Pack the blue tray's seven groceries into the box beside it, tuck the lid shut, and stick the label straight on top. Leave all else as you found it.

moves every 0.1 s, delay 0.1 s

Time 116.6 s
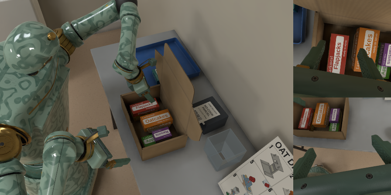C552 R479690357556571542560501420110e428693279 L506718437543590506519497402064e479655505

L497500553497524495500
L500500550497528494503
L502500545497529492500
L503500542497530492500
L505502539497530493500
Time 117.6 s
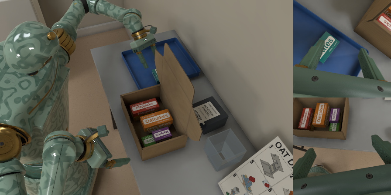C552 R478690357556571542559501420110e428693279 L512723482537573443420494440067e427685545

L512515522497528492500
L511513517497523493500
L506508510498514496500
L501502503
hold
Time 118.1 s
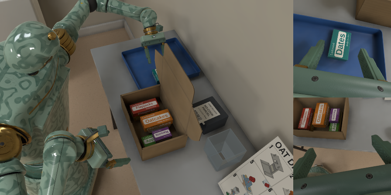C552 R479690357556572542559501420110e428693279 L517728490522567429405500470067e434682544

hold
hold
hold
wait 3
L500511500
L500522500500499500500
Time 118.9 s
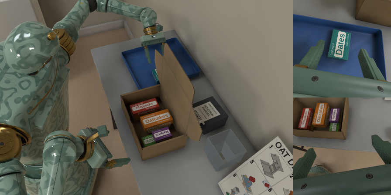C552 R478690357556572542559501420110e428693279 L517728490523567430405500470067e435682544

L501524497
L502521494
L503517490
L503513488
L503511488
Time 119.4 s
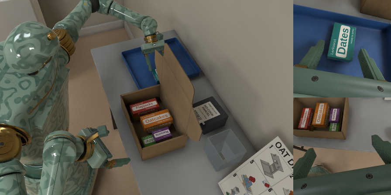C552 R478690357556572542559501420110e428693279 L518740487523567430405500469067e439682542

L503510489
L502506494
hold
L500499500
L500499500500500500496
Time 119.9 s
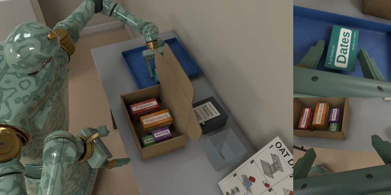C552 R478690357556572542559501420110e428693279 L520744483523567430405500469067e442682541

hold
L499499500500500500496
hold
L500499500500500499496
hold
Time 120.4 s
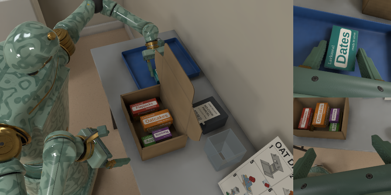C552 R478690357556572542559501420110e428693279 L520744483523567430405500469056e442682541

L500500500500500500496
hold
L499499500500500500496
hold
hold
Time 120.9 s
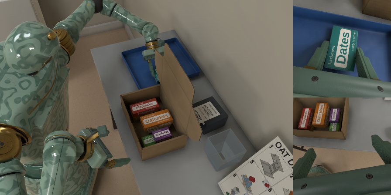C552 R478690357556572542559501420110e428693279 L520744483523567430405500469051e441682541

hold
L500483500500500500496
L499467500
L494457499
L487454497
L472460494
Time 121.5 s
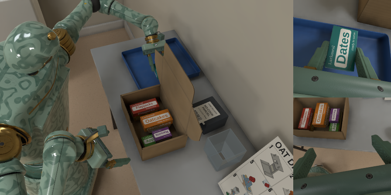C552 R479690357556572542559501420110e428693279 L518729483523567430405500469050e436682543

L459469489500500500500
L457475478500497500500e465516504
L464481466500494500500
L481488454499490500500
L499493448499486500500
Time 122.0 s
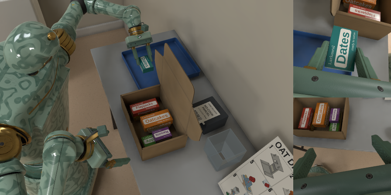C552 R478690357556572542560501420110e429693279 L500715471529568433408501461050e423686545

L511497445500484500500
L516499445500484500500
L518499445499484500500e564469478
L519499447499483499500
L518499448500481499500
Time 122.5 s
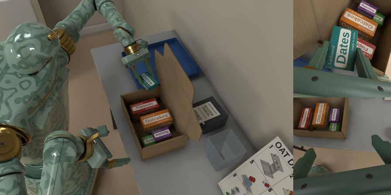C552 R479690357556572542559500420110e428693279 L507714442547568444423500436050e453672535

L515500450500478499500
L508500462499473499500e557477439
L500499476499468499500e545473436
L493499490499466499500e533472436
L488501500500466499500e524474439
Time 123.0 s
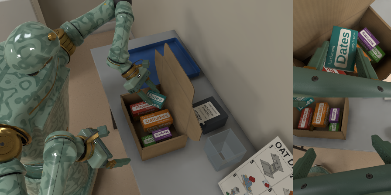C552 R479690357556572542559501420110e428693279 L511714421569568473463500407050e481658504

L484502508501465500500e514469439
L482502513501466501500e503464442
L480501516501468500500e499472451
L481501516501472500500e500487464
L488501510501483500500
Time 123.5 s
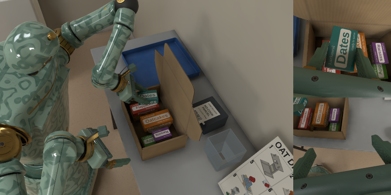C552 R478690357556572542559501420110e428693279 L502715427572567517524500403050e484645477

hold
hold
L499499501
L499501500
L500511500500499500500e503503495
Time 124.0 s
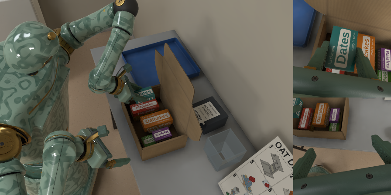C552 R478690357556572542559501420110e428693279 L500715428570567525533500406050e484644475

L500522499e505507487
L500528499e507512485
L499529500e508515487
L499522501
L499513500
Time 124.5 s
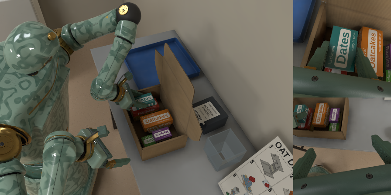C552 R479690357556572542559501420110e428693279 L500728428570567526534501406050e487651468

L499506500
hold
hold
L500500500500500500510
L500500500500500500507
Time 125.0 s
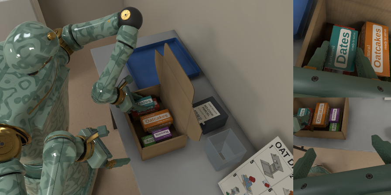C552 R478690357556572542559501420110e428693279 L500731428570567525534500406055e488652468

hold
L499499501
hold
hold
hold
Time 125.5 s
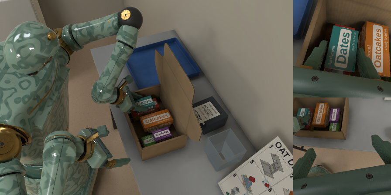C552 R478690357556572542559501420110e428693279 L500731428570567525534500406057e488652468

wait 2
L500488500
L500476499500500500496
L502468498500500501500
L505465496500500502496
L508471494499500503500
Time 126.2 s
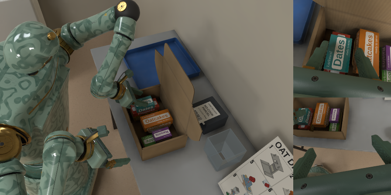C552 R478690357556572542560501420110e428693279 L501718427568569525534501406050e484644473

L509480493499500503496
L506489496
hold
hold
hold
hold
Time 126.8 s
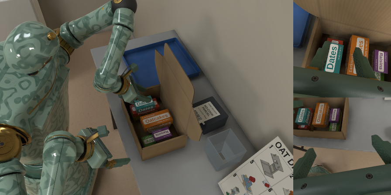C552 R478690357556572542559501420110e428693279 L504713425567571524534501406046e483642475

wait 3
B500498503
B498491513
B497481527
B496471540
B495463551
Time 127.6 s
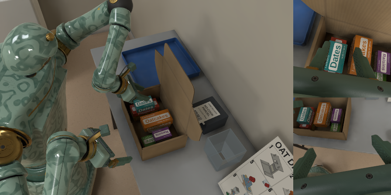C552 R480690358553572546565500424110e436693276 L500713428565571529541501409046e475642476

B494456559
B494452565
B494450570
L500500500 B494450570
B494452566
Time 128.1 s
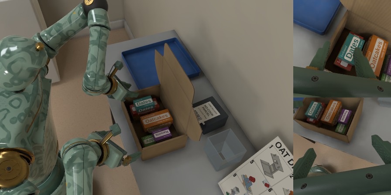C552 R485690360540572557582501443110e462693270 L487713433555571544562501421046e451642473

B494456560
B495463551
B496471541
B497480529
B498489515
